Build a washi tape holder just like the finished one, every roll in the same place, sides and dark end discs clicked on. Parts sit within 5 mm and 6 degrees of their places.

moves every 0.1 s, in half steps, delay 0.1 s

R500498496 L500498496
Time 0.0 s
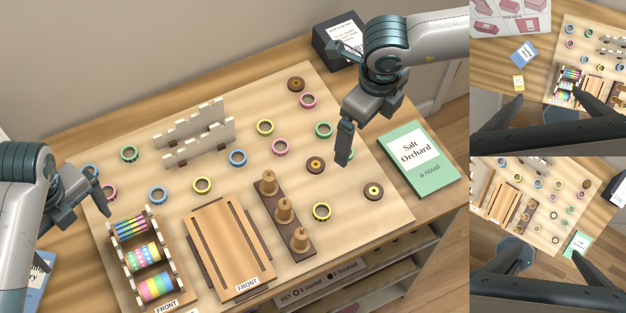C560 R551749401500600500567500574128e633662387 L420752353500600500568500574128e423695268

B503500495
B510500483
B519500466
B527500451
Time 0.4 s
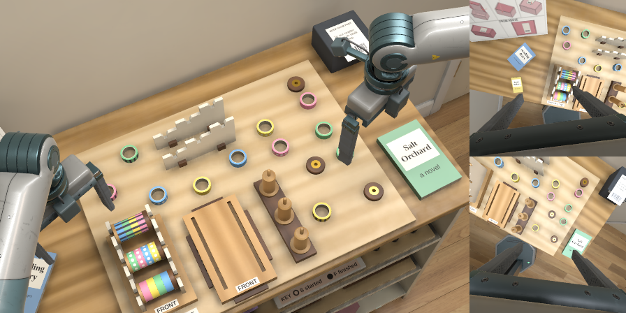C560 R554749402500600500570500571128e634662387 L422752359500600500570500571128e422695272

B533499440
B537498434
B538498433
B535499436
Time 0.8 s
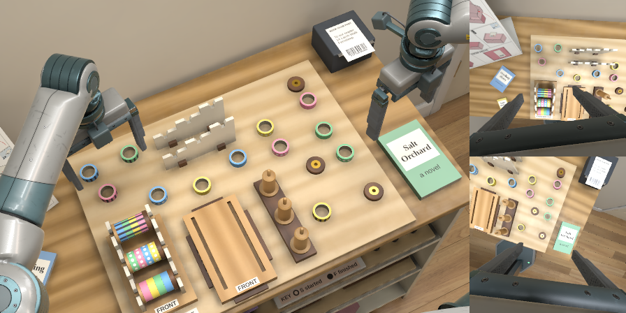C560 R571750414500600500582500557128e647662383 L433753395500600500582500557128e418696307

B530499443
B524499455
B516499471
hold
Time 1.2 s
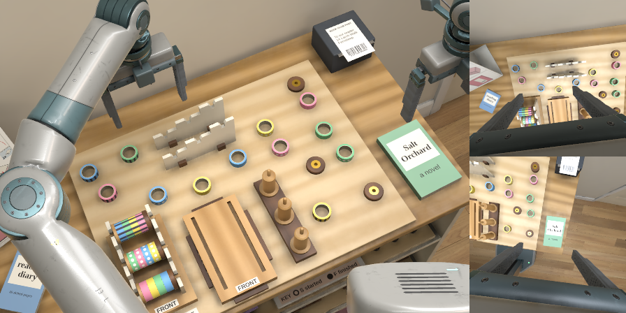C560 R589750420500600500590501544128e660662377 L449752423500600499590500544128e420695341

hold
hold
hold
hold
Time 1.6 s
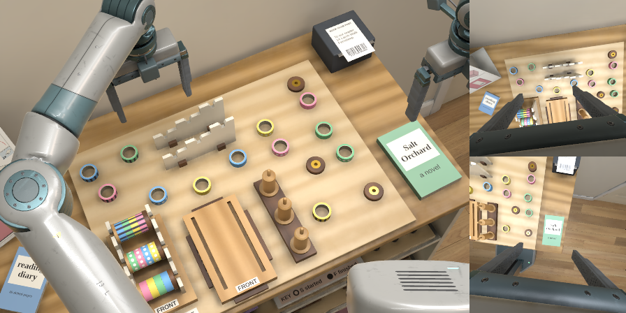C560 R590749419500600500590500543128e661662376 L450752424500600500590500543128e421695345

hold
hold
hold
hold
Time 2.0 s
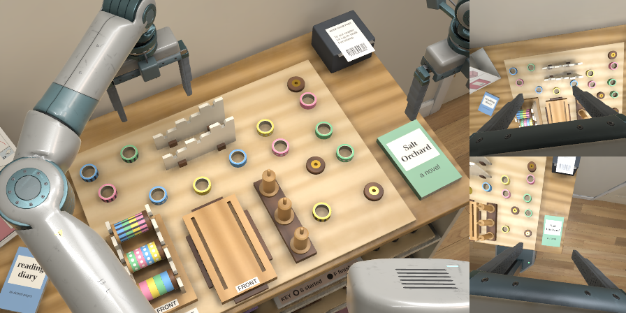C560 R590750420500600500590500543128e661662377 L450752425500600500590500543128e421695345

hold
R502498498
R506498501500502500500
R512498501500504502500
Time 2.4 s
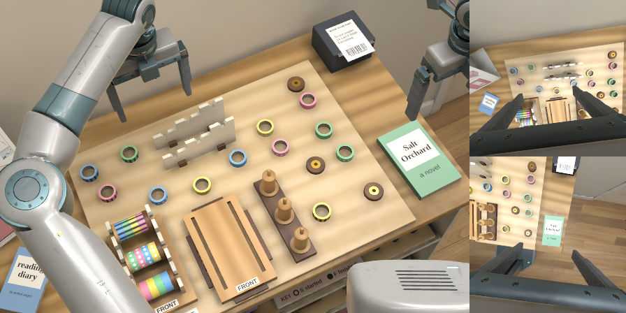C560 R590749420500600500590500543128e661662377 L450752424500600500590500543128e421695345

R516498501502506502500
R522498502502508502500
R528498502502510502500e517508487
R532498503502512504500e521510484
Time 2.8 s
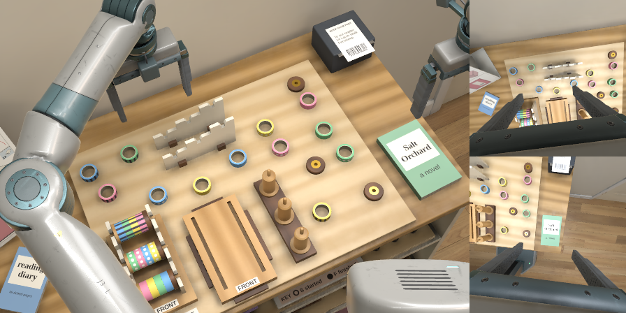C560 R593750421498600500592501539128e664664375 L450752424500600500590500543128e421695345

R536500503502512504500e528516480
R540502503502514504500e532522481
R544504504502514504500e534528481
R544508502499516506500e536530479
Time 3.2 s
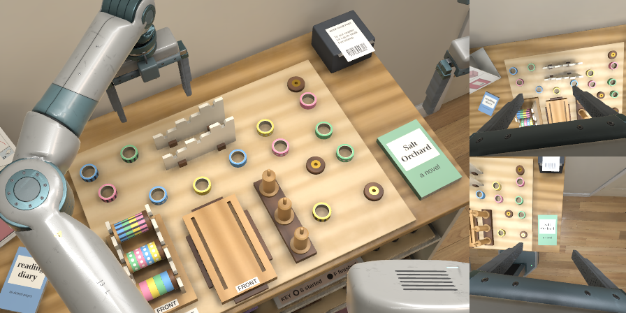C560 R600750422495600501595504532128e670667371 L450752424500600500590500543128e421695345

R544512500499516508500e538536479
R544516500499518508500
R544518498499518508500
R540524497497516508500
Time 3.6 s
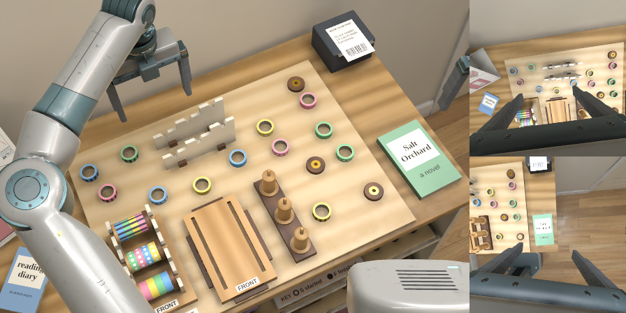C560 R608753423490600502597509522128e678674366 L450752424500600500590500543128e421695345

R537528495497516510500
R531534495495516510500
R525538494495514512500
R517542493493512511500e526570496
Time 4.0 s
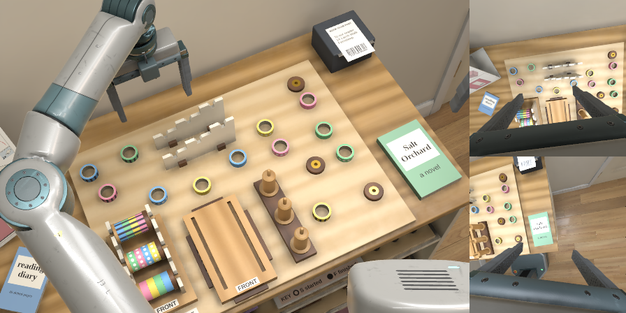C560 R614758422484599500598516512128e685685362 L450752424500600500590500543128e421695345

R508546495493512511500e524580502
R501550494493510511500e519586508
R490552495493508511500e513590515
R480552494493504509500e506590523
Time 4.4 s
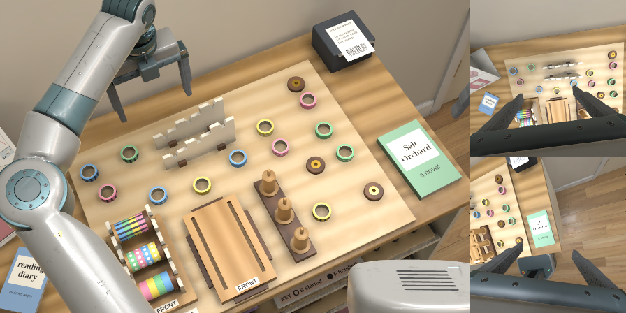C560 R616767422476597497597524504128e690699361 L450752424500600500590500543128e421695345

R470552495491502509500e499590530
R462550497491500509500e493592538
R452548498491498509500e486592541
R444544499493496507500e480590546
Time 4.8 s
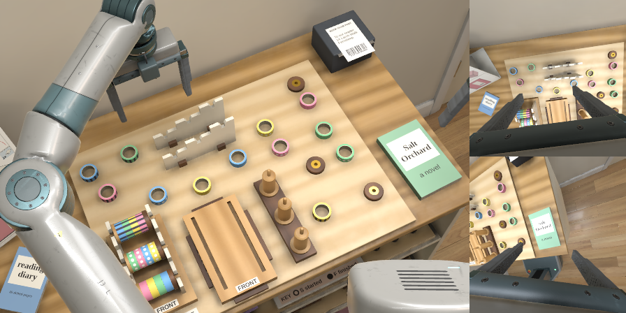C560 R610777422470595493595531501128e691713365 L450752424500600500590500543128e421695345

R436540499493494507500e472580552
R430536500494492505500e463570559
R426532502496490504500e459560559
R422526501498488502500e450550566
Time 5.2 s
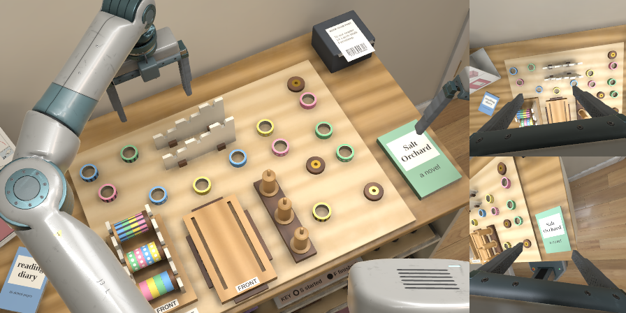C560 R599784422466593487594535503128e687727373 L450752424500600500590500543128e421695345

R417522503498486500500e444544569
R420516501500486498500e440534569
R422510501500484496500e440522567
R426506502503484494500e438514565
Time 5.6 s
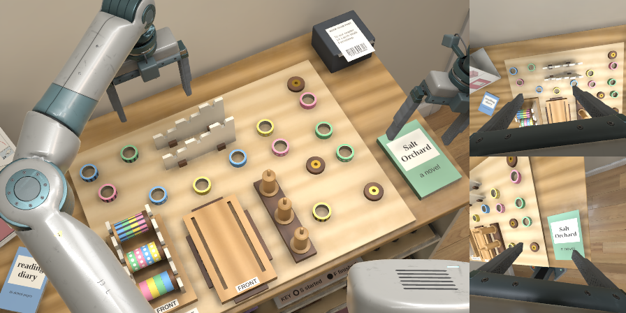C560 R585789423468593483593534511128e678735385 L450752425500600500590500543128e421695345

R428502502505484492500e434506565
R432498502505486492500e435498561
R433494504507486491500e435488559
R439492505507486491500e435484555
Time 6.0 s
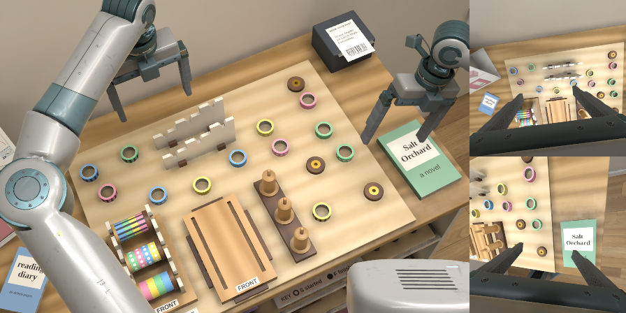C560 R572789424474595482593530521128e666736396 L450752424500600500590500543128e421695345

R443490505509486489500e433480553
R449488506509486489500e438476547
R455486506511488487500e440470543
R461484507511488487500e440468539
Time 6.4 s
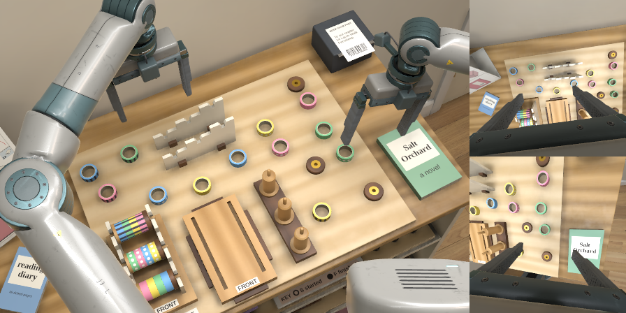C560 R562788425482597485593522530128e655732405 L450752424500600500590500543128e421695345

R465482507511490489500e445468533
R469482507511490489500e449466528 Le504504504
R473484508511492489500e454464526
R477484506511492489500e456468522
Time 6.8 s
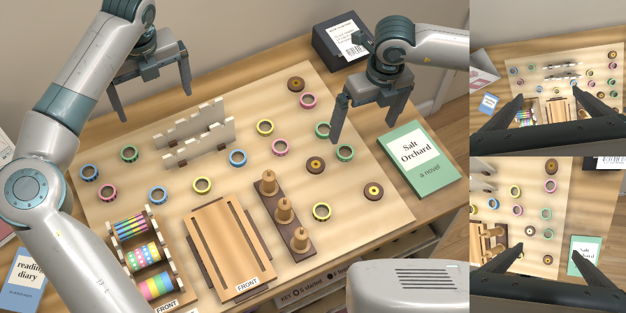C560 R556785427490599491592512537128e646726411 L450752424500600500590500543128e421695345

R481484506511494491500e462468517
R484484505509496493500e465472515
R488486505509496493500e473476512
R490486505506496495500e475480510
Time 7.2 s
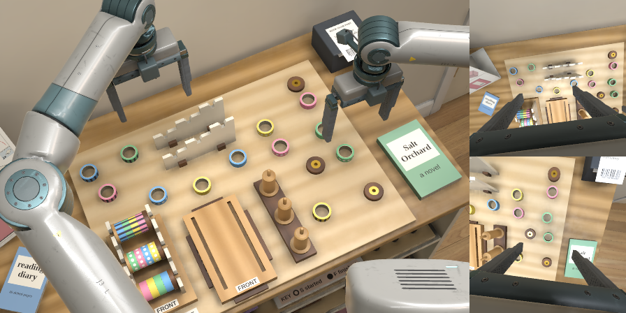C560 R553783429496600496591505541128e639720414 L450752424500600500590500543128e421695345

R492490503504498494500e479482508
R494490503504498496500e483492507
R496494500e486492505
Re492500503
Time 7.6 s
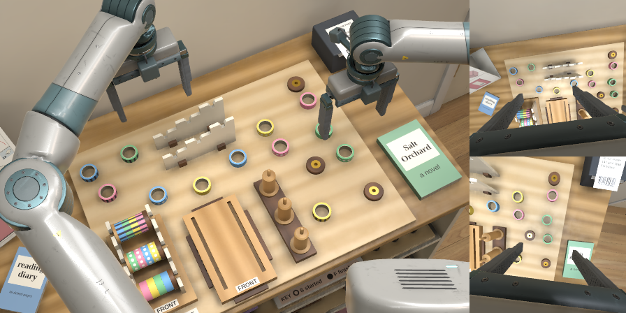C560 R551782430500600500590501543128e636717416 L450752424500600500590500543128e421695345

hold
hold
hold
hold
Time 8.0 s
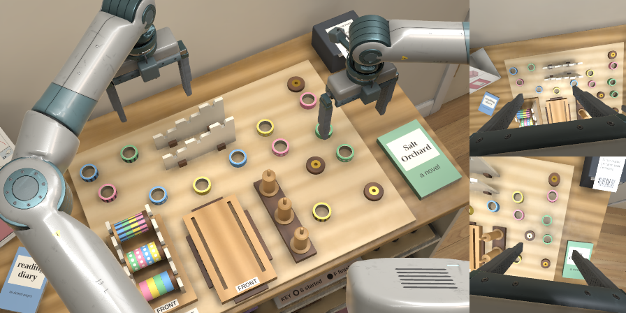C560 R551781430500600500590500543128e636716416 L450752424500600500590500543128e421695345

hold
hold
hold
R499496494
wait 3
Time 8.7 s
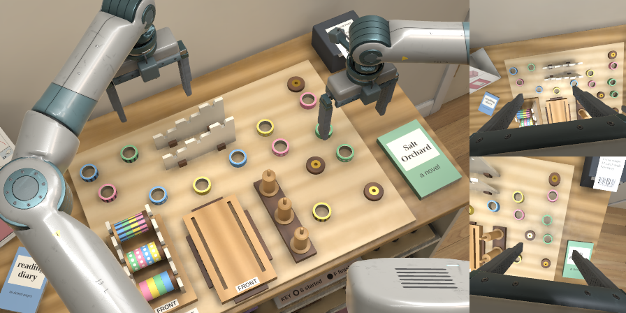C560 R551781429500600500590500543128e636716416 L450752424500600500590500543128e421695345

R500516498 L486506497
R500538496500500498460 L470516493
R500576496500500498460 L445538491
R498604496500500500460 L427558490500500500478
R500622496500500500466 L415576489
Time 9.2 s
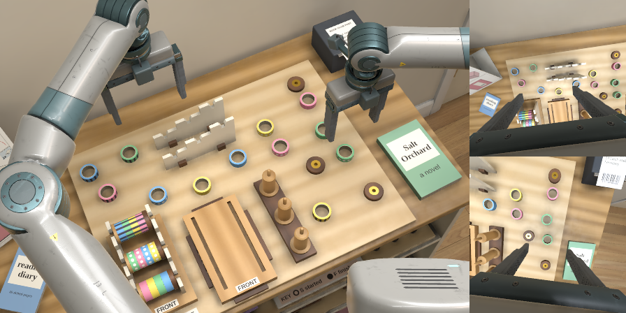C560 R551788429500600500590500543088e635719416 L446755424500600500590500543128e419697343

R500622496e492556501 L417588489500500500460
R500598496 L419594489500500500477e471554482
R500568498 L423596489502500500472
R500538498 L423596489
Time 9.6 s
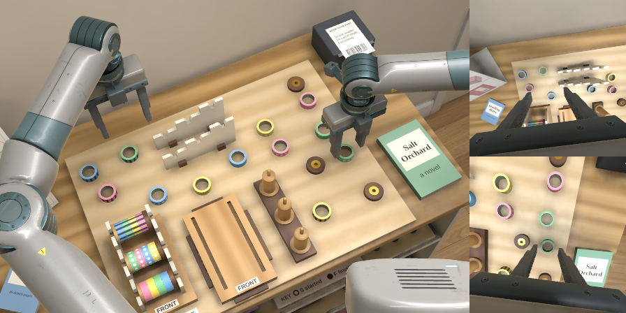C560 R551809429501600499590500543054e634729416 L431771423500600499590500543083e412706339

R500520496 L423598489502500500494
L425598490
R498500498502500500482 L425596490
L427590490500500502500e498548502
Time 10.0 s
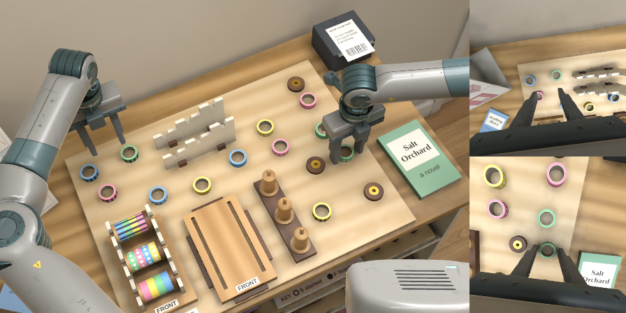C560 R551815429500600500590500543054e634732416 L417788421501600500590499543054e407717336

L431578490
L444556493
R500496498 L460536495
R500482498 L476518496
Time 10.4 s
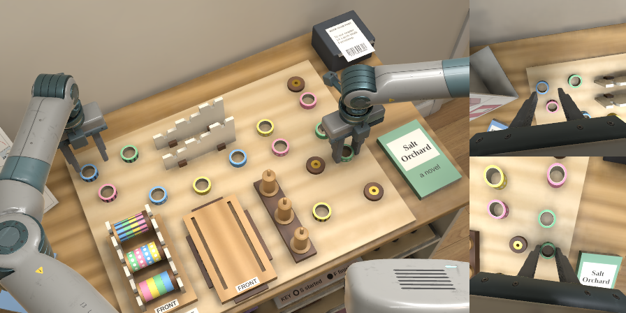C560 R551815429500600500590500543038e634732416 L405803420500600499590500543054e406724335

R498462496 L488508497
R484434481 L494504496
R465416461
R445412439
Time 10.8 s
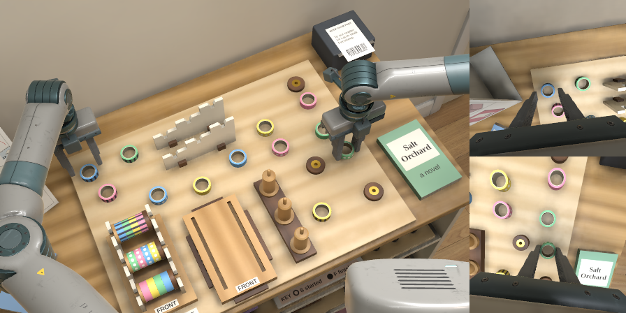C560 R550809428500600500590500543038e634730416 L401806420500600500590500543054e406726335

R430420424
R421434413e417466527
R417442409e406468524
R416450406e396470521
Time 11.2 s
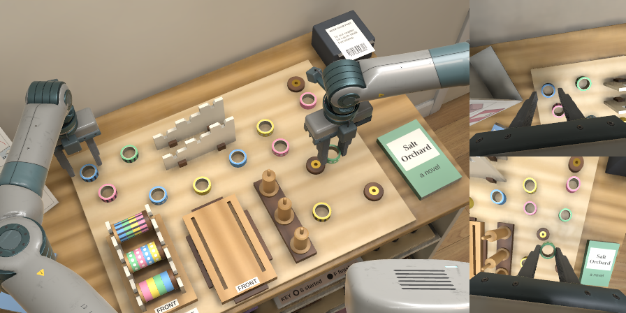C560 R539795416500600501590500543038e624723420 L401806419500600500590500543054e406726335

R414458406498500500500e388476517
R415468408
R423474415
R440484431
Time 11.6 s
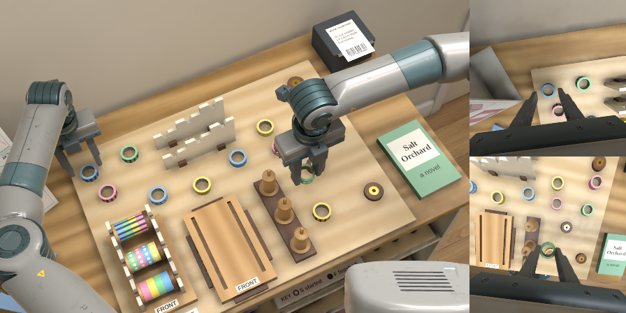C560 R524787399501600501590499543038e605718423 L401807419500600500590500543054e406727335

R460494450
R478502472
R491506487
hold
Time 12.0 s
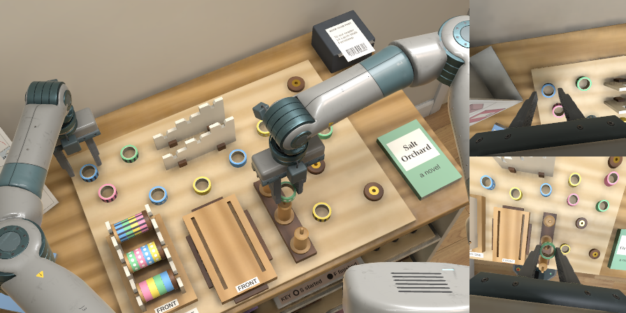C560 R515786389501600500590499543038e592717423 L401806419500600500590500543054e406727335

R500502498
hold
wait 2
R502498498
hold
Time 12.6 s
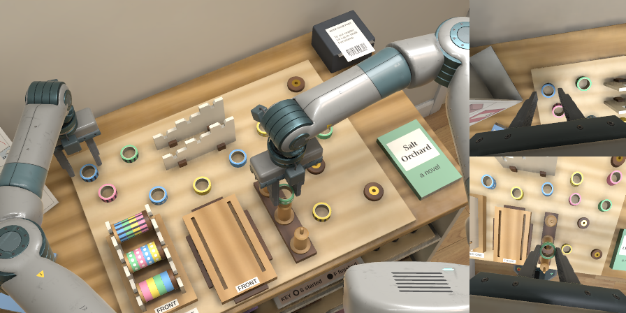C560 R514786389501600500590500543038e591717423 L401806419500600500590500543054e406727335

R504498498 L504496498
L504494496
hold
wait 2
R502516498 L502512498
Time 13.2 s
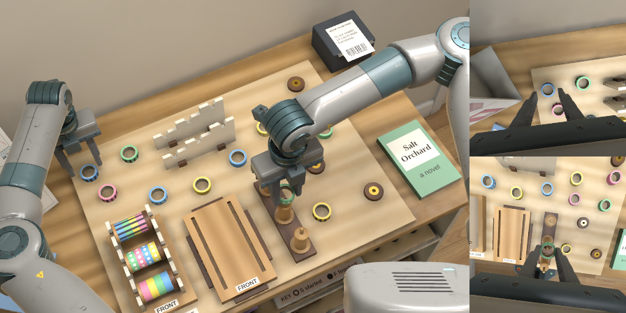C560 R515786389500600500590500543038e592717423 L401806419500600500590500543054e406727334

R502534496 L502528498
R502552496 L504540498
R502562498500500502500 L504538498
R502574498 L502528500
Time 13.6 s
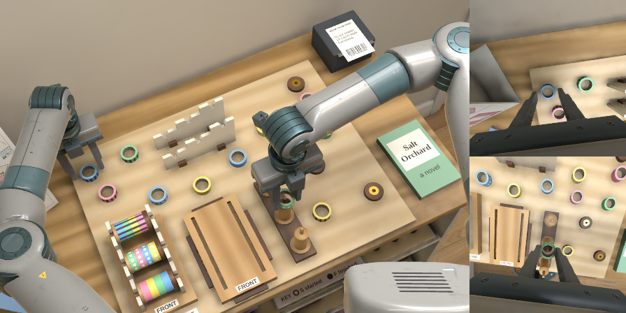C560 R515793389501600500590500543038e592721423 L402811419500600500590500543054e406729335

R504580498 L502518498
R502570498 L502508498
R502554498 L502502498502500500483
R500532498
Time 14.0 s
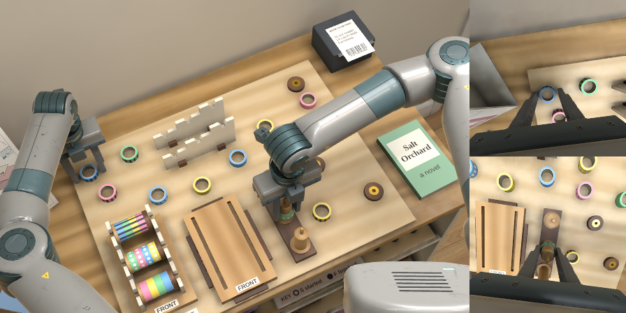C560 R515806389500600499590500543039e592730423 L402815419500600500590500543053e407732335

R502518498502500500515
L500498498500500500496
R502502498
L502498498
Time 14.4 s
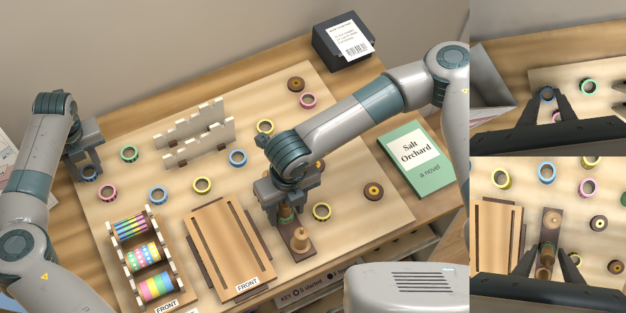C560 R515810389500600500590500543054e592733423 L402815419500600500590500543038e406732335

R500496498 L502494498
R500480498 L502480496
R500458500 L506464495
R502424500e500450502 L531444487
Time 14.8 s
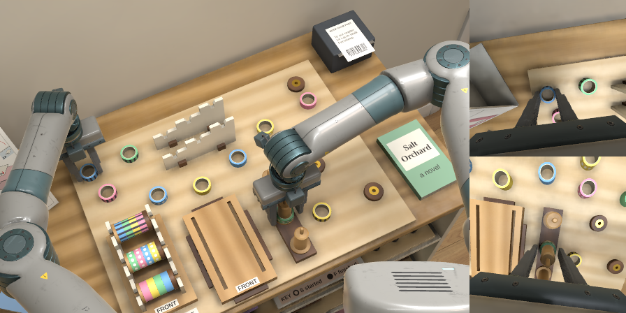C560 R515808389500600500590500543054e592733423 L402813419500600500590500543038e406732335

R504394502 L560436475
R505372510 L591436464
R506368519 L608446455
R511370539 L619456452
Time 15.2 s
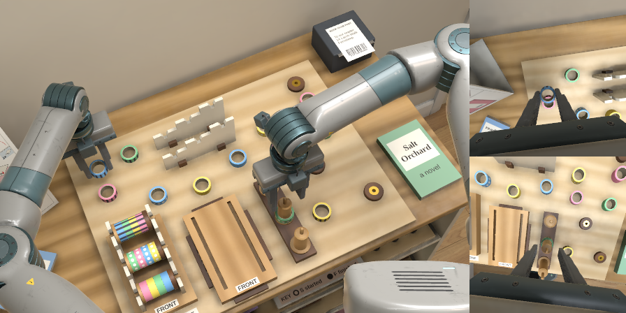C560 R515789390500600501590500543054e593722424 L413803415499600501590500543038e403725331

R513380555e533428493 L621460452e496470496
R519396580 L623466450e504470504
R524418598 L625468450e509474511
R528446615 L627472449e513480515
